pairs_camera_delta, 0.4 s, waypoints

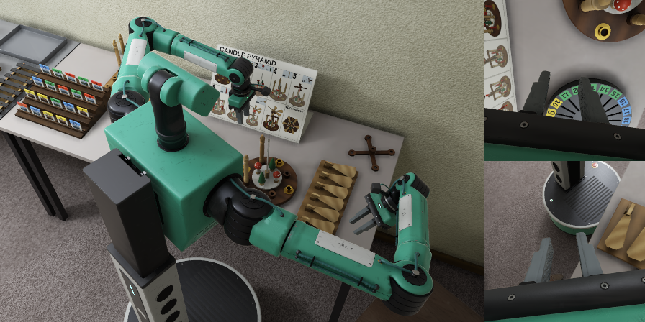R 351 200 1497, -67 58 47, -21 -75 63, 30. L 5 -162 1780, 5 66 75, -50 67 -55, 35. Base. Camera 1473, -1 -64 -77

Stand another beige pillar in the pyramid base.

R: position x=+0 y=+1 z=+1 rotation rx=-0.1 ry=+0.0 rz=+0.0 | L: position x=-104 y=-80 z=+67 rotation rx=-1.3 ry=-11.9 rz=-19.9 | base forward=+0 left=+0 turn_left=+0.0
